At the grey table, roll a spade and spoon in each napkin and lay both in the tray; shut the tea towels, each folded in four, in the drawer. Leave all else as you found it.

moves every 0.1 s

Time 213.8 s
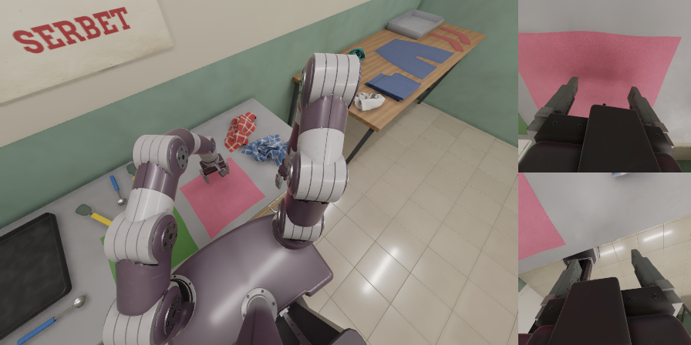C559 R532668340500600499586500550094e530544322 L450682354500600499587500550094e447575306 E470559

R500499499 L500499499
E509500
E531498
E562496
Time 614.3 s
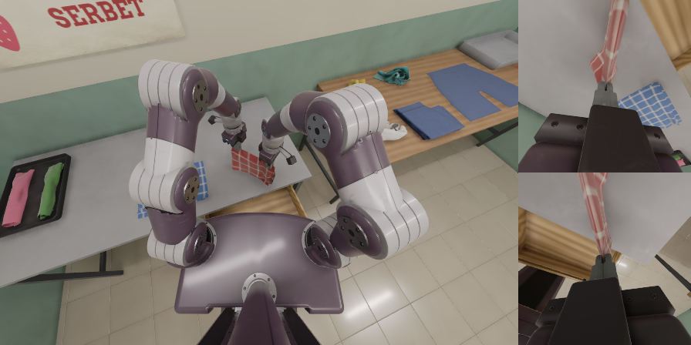C562 R511656340499600501552500585005e531547297 L477656361500600502448502415002e465548314 E500562

R510499490499485499500 L500499473498486500500
R510500490499485499500 L501500472498486500500
R510501490500486499500 L503501470499486500500
R510502490500486499500 L504502468500486500500
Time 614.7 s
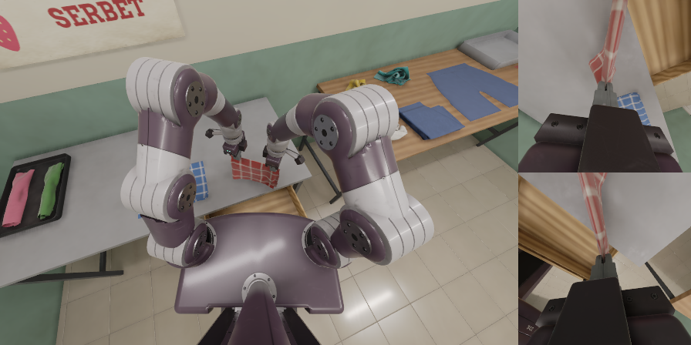C562 R516656336500600500532500595005e533546295 L477656349500600501468501405002e465544308 E500562

R510502489500486500500 L504503466499486500500
R509503489500486500500 L504503467499486500500
R508503490500486500500 L505503470500486500500
R507502492500486500500 L504502475500485499500
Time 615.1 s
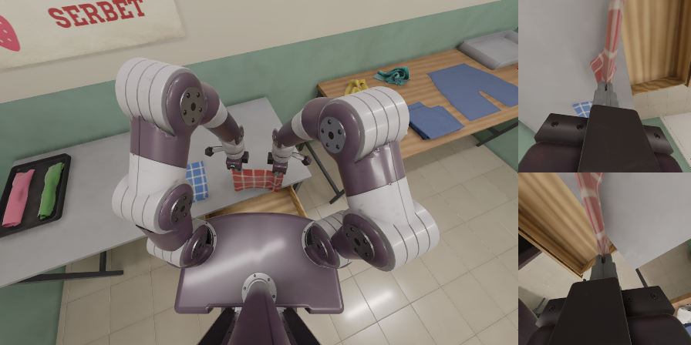C562 R520658332500600500511500599005e535545293 L479658335499600501489501401002e466541302 E500562

R505502494500487500500 L503502481499486499500
R502501496500492499500 L502501489499492500500
hold
R500499500500499500500
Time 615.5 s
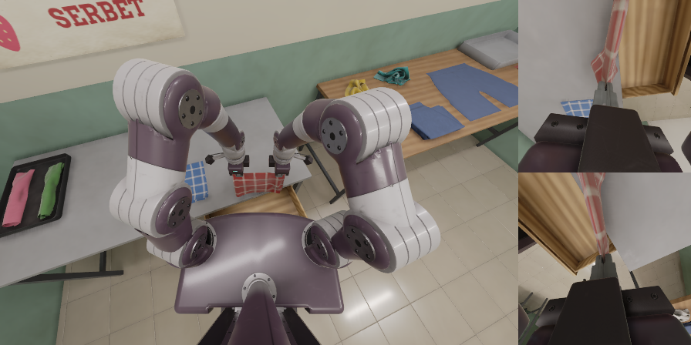C562 R520659331500600500501500600005e535545292 L480658331500600500499500400002e467540300 E500562

L499499499
hold
hold
hold
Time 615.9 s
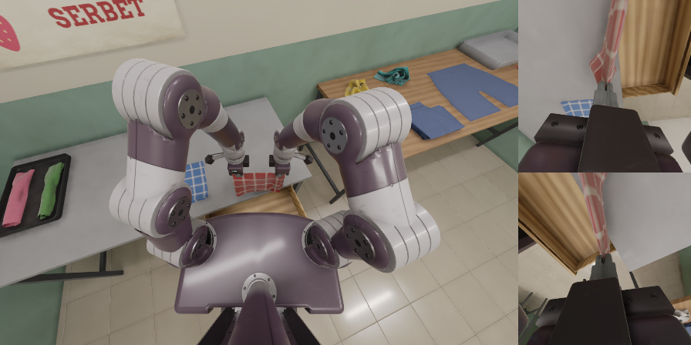C562 R521658331500600500500500600005e536545293 L480658331500600500499500400002e467540300 E500562

R500499498
hold
hold
hold
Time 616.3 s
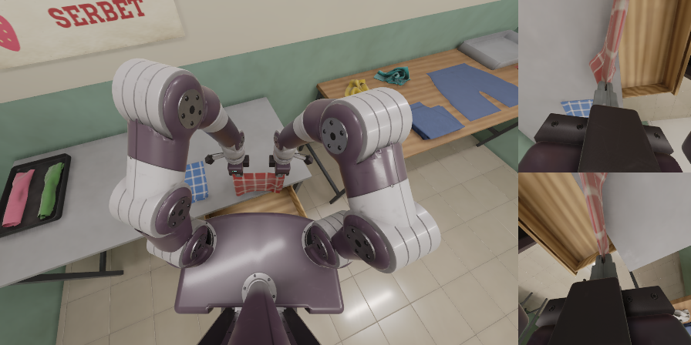C562 R520658331500600500501500600005e536545292 L480658331500600500499500400002e467540300 E500562

hold
hold
hold
hold
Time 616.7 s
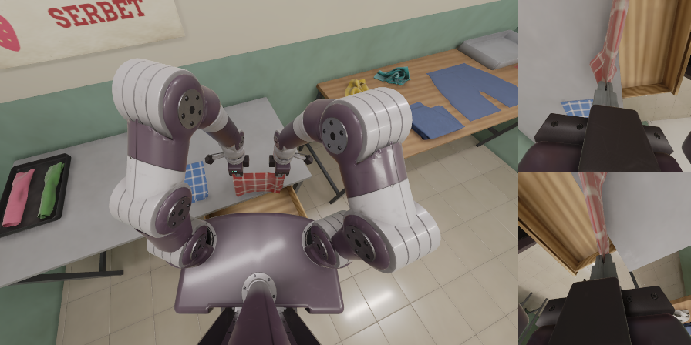C562 R520658331500600500501500600005e536545292 L480658331500600500499500400002e467540300 E500562

hold
hold
hold
hold
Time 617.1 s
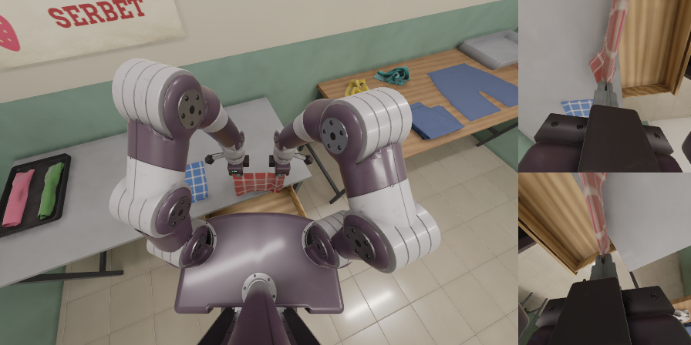C562 R520658331500600500501500600005e536545292 L480658331500600500499500400002e467540300 E500562

hold
B498499501
B494496504
R500499498 B486491508
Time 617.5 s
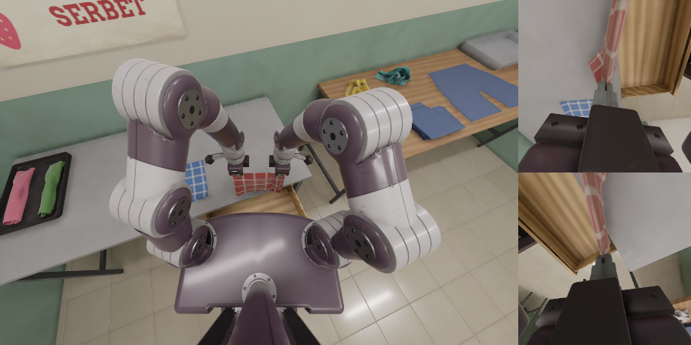C562 R521659330500600499501501600005e536545292 L480659331500600500499500400002e467540299 E500562

B478485512
B471480517
B464476521
B458472524
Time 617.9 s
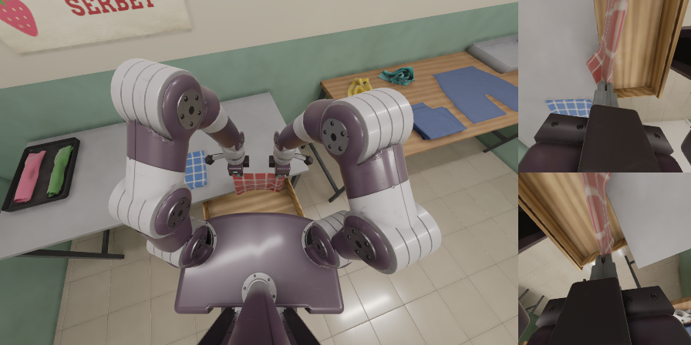C562 R521658330500600500501500600005e535545293 L480658331500600500499500400002e466540301 E500562

B454468527
B450465530
B447463532
B445462533
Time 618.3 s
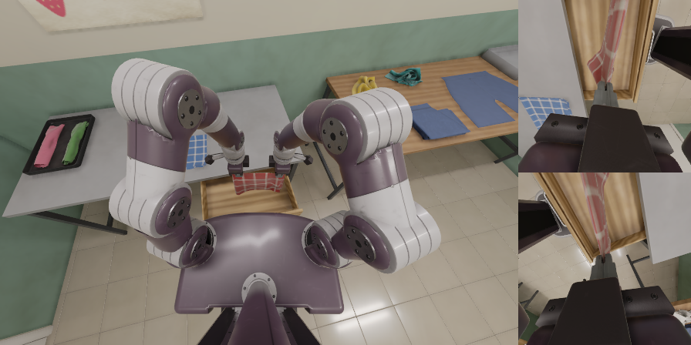C562 R521658331500600500501500600005e534545295 L480658331500600500499500400002e466540303 E500562

B444461533
B444461532
B445462532
B448464531
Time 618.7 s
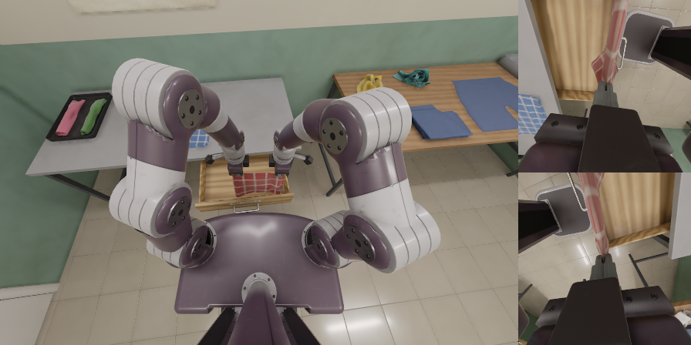C562 R520658331500600500501500600005e534545295 L479658332500600500499500400002e466540304 E500562

B451466529
B456469526
B461474523
B468479519
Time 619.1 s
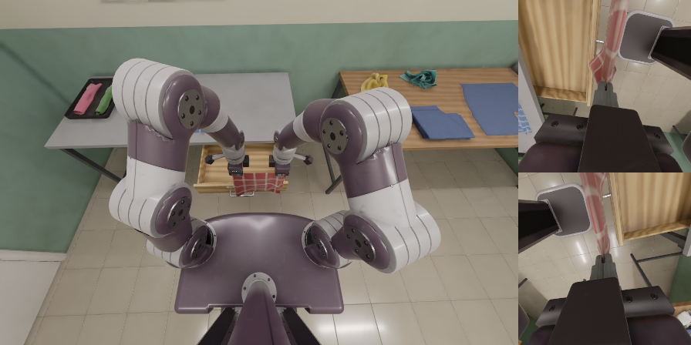C562 R520658331500600500501500600005e534545295 L479658332499600500499500400002e465540303 E500562

R498500502500500500500 B474483515
R498500502 B481487511
B489492507
hold
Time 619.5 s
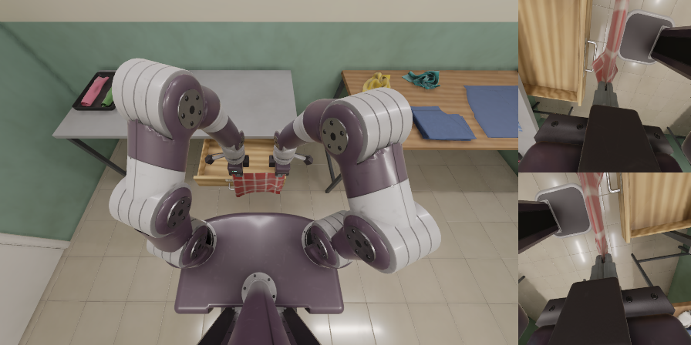C562 R520658331500600500501500600005e535545294 L479658332500600500499500400002e466540301 E500562

hold
hold
hold
hold
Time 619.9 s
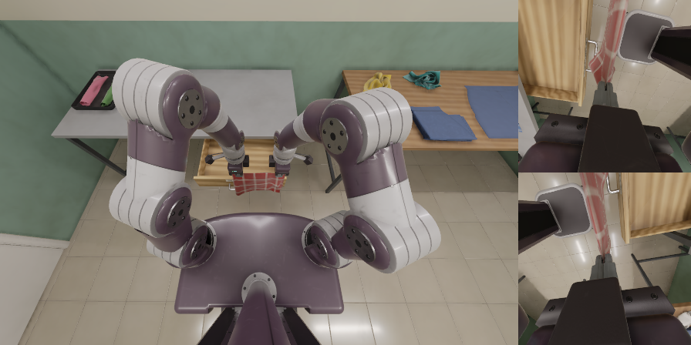C562 R521659331500600500501500600005e536545292 L480659331500600500499500400002e467540299 E500562

hold
hold
hold
hold
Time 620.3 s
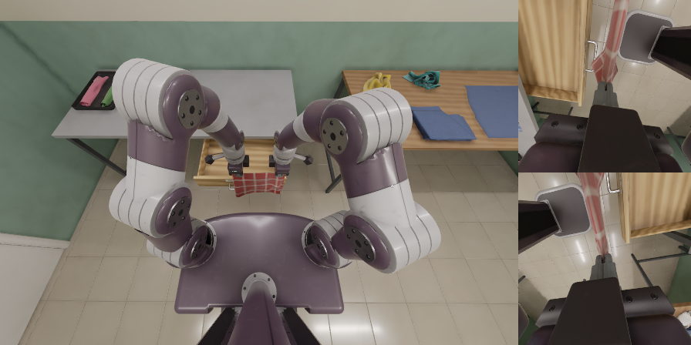C562 R520658331500600500501500600005e536545292 L480658331500600500499500400002e467540300 E500562

hold
hold
hold
hold
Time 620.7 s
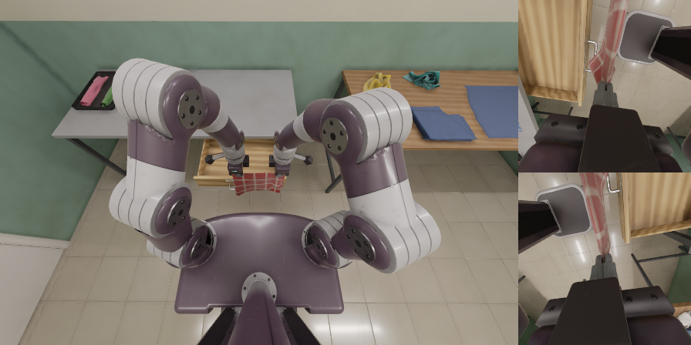C562 R520658331500600500501500600005e536545292 L480658331500600500499500400002e467540300 E500562

hold
hold
hold
hold
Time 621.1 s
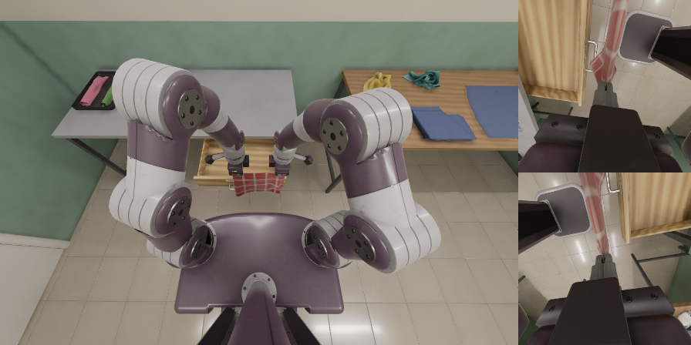C562 R520658331500600500501500600005e536545292 L480658331500600500499500400002e467540300 E500562

hold
hold
hold
hold
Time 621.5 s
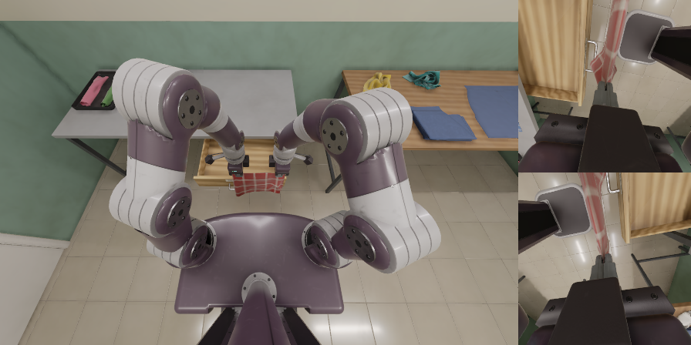C562 R520658331500600500501500600005e536545292 L480658331500600500499500400002e467540300 E500562

hold
hold
hold
hold
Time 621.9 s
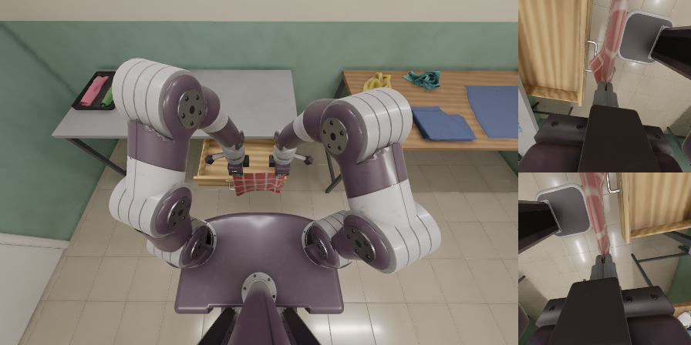C562 R520658331500600500501500600005e536545292 L480658331500600500499500400002e467540300 E500562

hold
R500500499 L500500499
R500504499e500505500 L500504499e500505500
R500512499e500513500 L500512499e500513500
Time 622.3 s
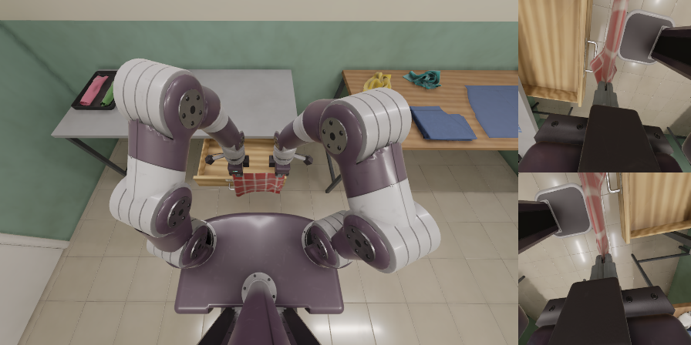C562 R520659331500600500501500600005e536545293 L480659331500600500499500400002e467539300 E500562

R500519499e500519500 L500519499e500519500
R500524499e499523502 L500524499e501523503
R500524499e499523503 L500524499e501523503
R500522499e500521501 L500522499e500522501
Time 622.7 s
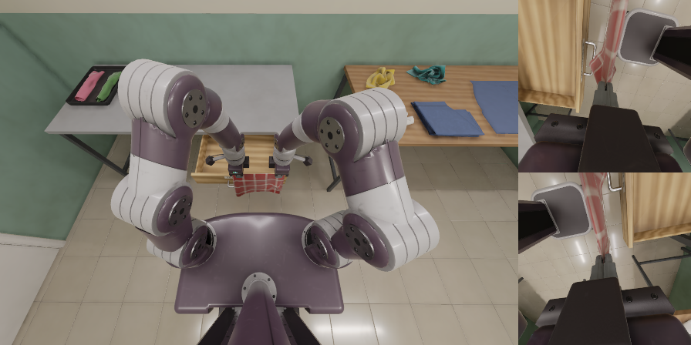C562 R520660331500600500501500600005e535545293 L480660331500600500499500400002e467540301 E500562

R500519499e500520499 L500519499e499520499
R500519499e500521499 L500519499e500520500
R500518499e500520499 L500518499e500520500
R500515499e501517497 L500515499e498518497
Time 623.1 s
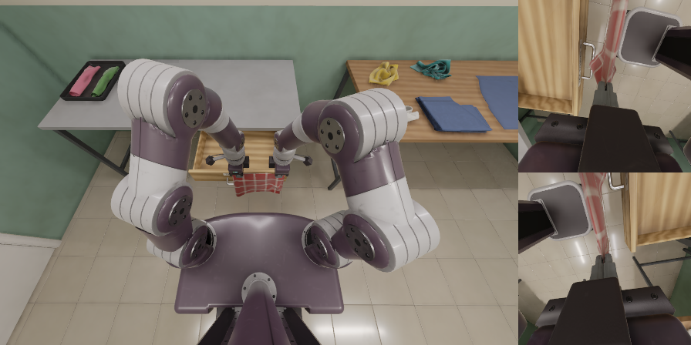C562 R520660331500600500501500600005e535545293 L480660331500600500499500400002e467540301 E500562

R500508499e502512496 L500509499e498512495
hold
hold
R500500499
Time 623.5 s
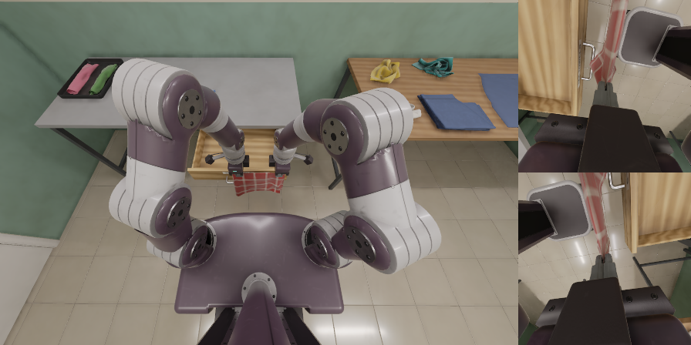C562 R520658331500600500501500600005e536545292 L480658331500600500499500400002e467540300 E500562

hold
hold
L499499499
R500503502 L500502502
R501509507 L501509508
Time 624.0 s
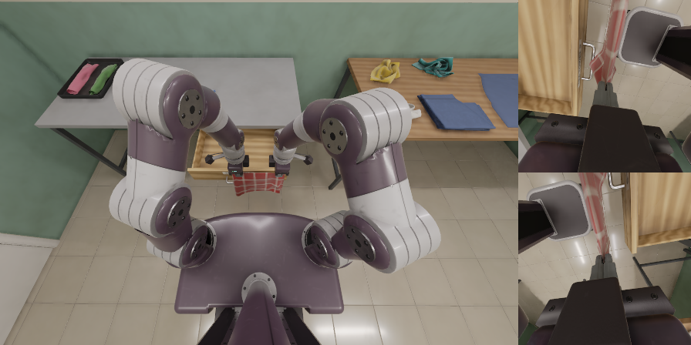C562 R520659332500600500501500600005e535546293 L480659332500600500499500400002e467540301 E500562

R502515514500501500500 L502515515500501500500
R503520520 L502519520
R503520522 L502519524
R501517523501500500500 L501517525
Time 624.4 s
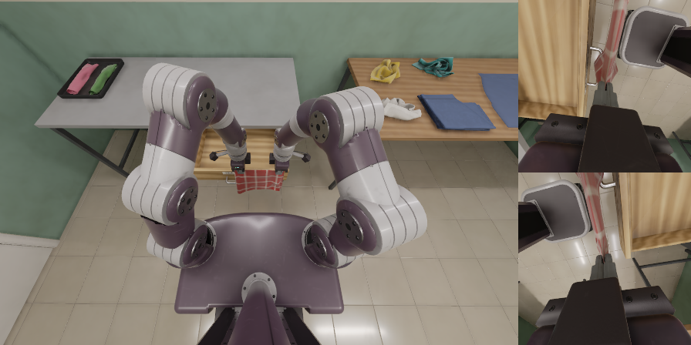C562 R521667339500600499502501600005e534552302 L481667340500600499498499400002e469548310 E500562

R501514525 L500514525
R501513527 L500513527
R500514529 L500513529
R500514529 L500514528501500500500
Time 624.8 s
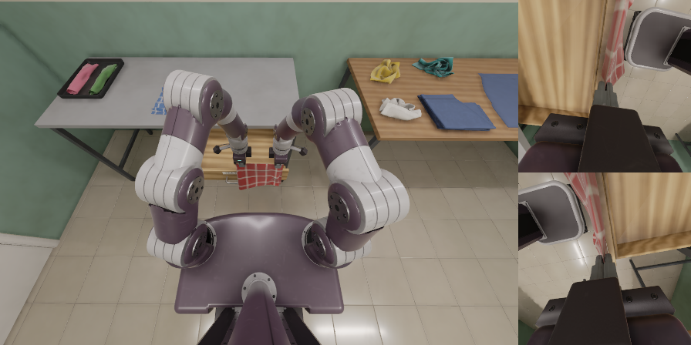C562 R522674351500600499502501600005e533560312 L481673352500600499498499400002e470556319 E500562

R501515529 L501515529
R501516530 L501517530
R501518531 L500518530
R501519530 L500518530
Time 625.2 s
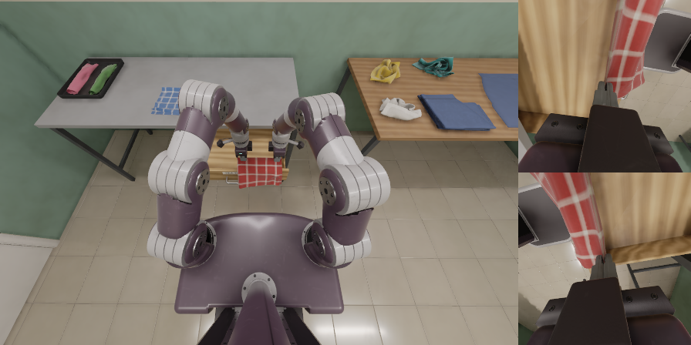C562 R522681364500600499502501600005e533570322 L481681365500600499498499400002e470566327 E500562

R501518527 L500518528
R501515522 L500515522
R500509515 L500509514
R500503506 L500504506
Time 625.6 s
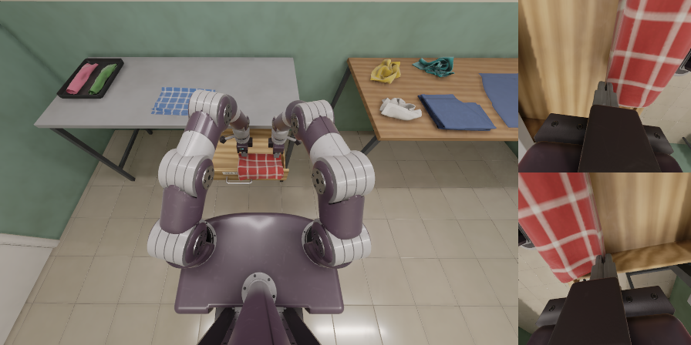C562 R522689374500600499502501600005e533580328 L481688375500600499498499400002e470576333 E500562

hold
R500499499
hold
hold
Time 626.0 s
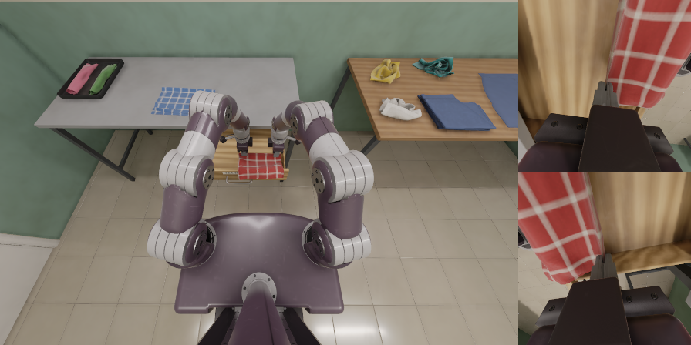C562 R522689375500600500502500600005e532580329 L481688376500600500498500400002e470576333 E500562

hold
R500499500 L500499500
hold
L500499500
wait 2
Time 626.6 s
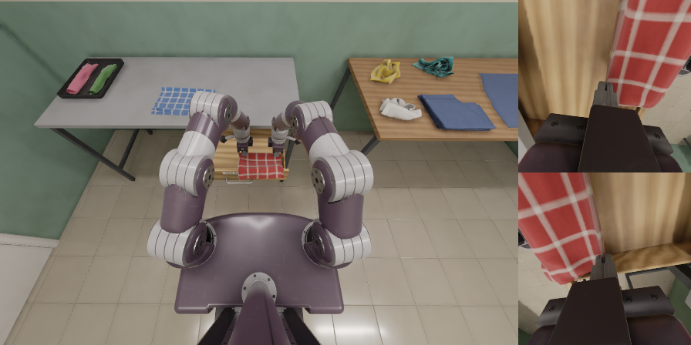C562 R522689375500600500502500600005e532580329 L481688376500600500498500400002e470577333 E500562

R500504507 L499504507
R499510515 L498509515
R499514522 L498514522
R499516525 L498516525
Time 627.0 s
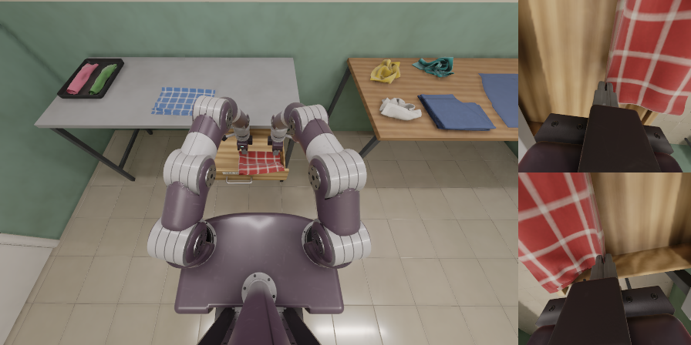C562 R522693381500600499502501600005e532587332 L481692382500600499498499400002e470584336 E500562

R499516524 L499516524
R499514522 L499514522
R500510518 L499511518
R501508515 L500508515
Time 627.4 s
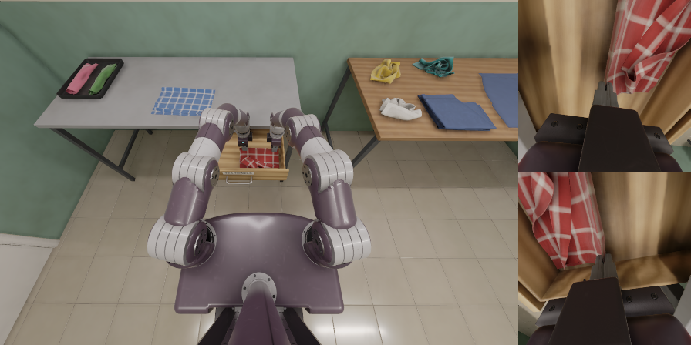C562 R521699391500600499502501600005e532599337 L481699392500600499498499400002e469596340 E500562

R501507513 L500507513
R501506512 L500506512
R500506509 L500506510
R500506506e500513504 L500506506e499512501
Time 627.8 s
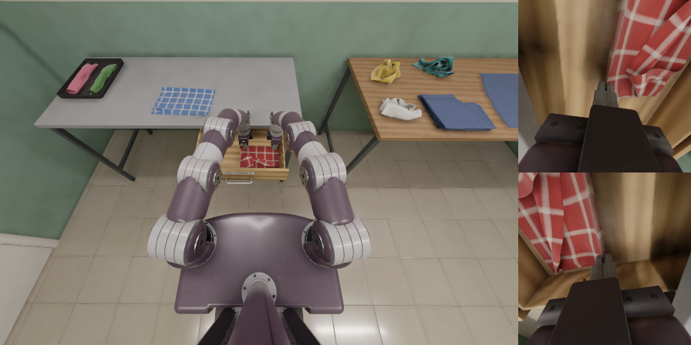C562 R522703396500600500502500600005e533608339 L481702398500600500498500400002e469606341 E500562

R500507503e499510504 L499507503e500515501
R500509501 L499509501e499519498
R500508500 L500509500
R501506499 L500506500
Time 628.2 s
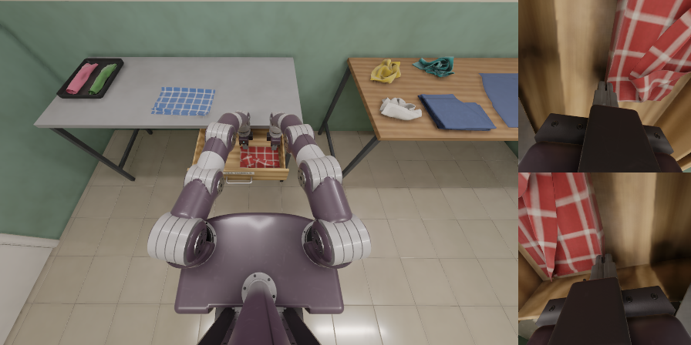C562 R522706398500600500502500600005e533612340 L481706399500600500498500400002e469612341 E500562

R501503499 L500502499
L500500499
hold
hold
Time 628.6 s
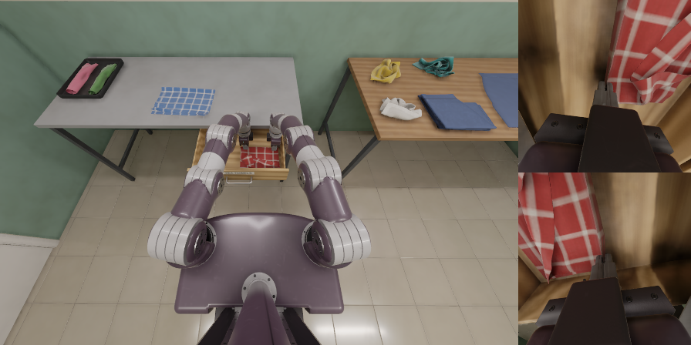C562 R522707398500600500502500600005e533613340 L481707399500600500498500400002e469613341 E500562

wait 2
L499498498
R500498498
hold
L500499498
